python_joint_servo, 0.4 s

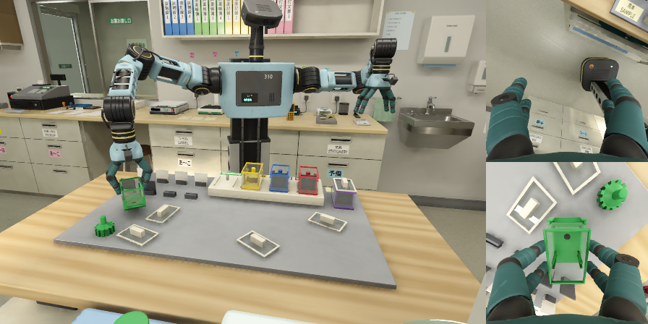R joints -56 125 29 75 119 -65 76, 509 -462 944, 0 0 -100, 30 -96 0, 52, tips 19 -34 131, 19 35 131, -19 34 131, -19 -34 131. L joints 117 103 -89 125 -78 116 -65, 302 419 1110, 0 0 -100, 0 -100 0, 112, tips 19 66 131, 19 -66 131, -19 -66 131, -19 66 131. Torso joints 719. Base. Camera 1290 -266 1281, -93 16 -34, 17 99 0
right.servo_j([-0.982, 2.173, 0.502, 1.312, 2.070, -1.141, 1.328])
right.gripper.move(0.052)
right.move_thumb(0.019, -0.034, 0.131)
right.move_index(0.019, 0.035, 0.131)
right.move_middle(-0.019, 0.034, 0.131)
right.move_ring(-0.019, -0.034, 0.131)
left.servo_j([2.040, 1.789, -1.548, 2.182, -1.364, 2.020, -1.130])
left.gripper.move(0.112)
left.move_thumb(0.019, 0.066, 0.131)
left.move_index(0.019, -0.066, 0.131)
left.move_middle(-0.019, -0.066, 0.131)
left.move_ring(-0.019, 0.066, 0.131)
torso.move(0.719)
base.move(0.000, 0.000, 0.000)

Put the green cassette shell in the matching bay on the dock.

right.servo_j([-0.801, 2.134, 0.548, 1.676, 1.941, -1.213, 0.880])
right.gripper.move(0.037)
right.move_thumb(0.019, -0.020, 0.128)
right.move_index(0.019, 0.011, 0.126)
right.move_middle(-0.019, 0.011, 0.126)
right.move_ring(-0.019, -0.010, 0.125)
left.servo_j([2.039, 1.788, -1.549, 2.181, -1.364, 2.019, -1.130])
